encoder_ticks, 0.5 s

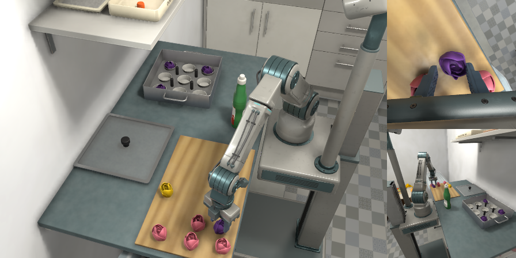R joints -67 37 4 90 -3 53 13, 255 524 1025, 1 0 -100, -86 51 -1, 46. Torso joints 597. Base. Camera 157 1192 2118, 19 -68 -70, -96 -26 0
1283,2466,2089,3077,2011,2649,2191,46,597,0,0,2048

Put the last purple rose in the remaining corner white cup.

1285,2465,2090,3082,2013,2642,2188,42,597,0,0,2048
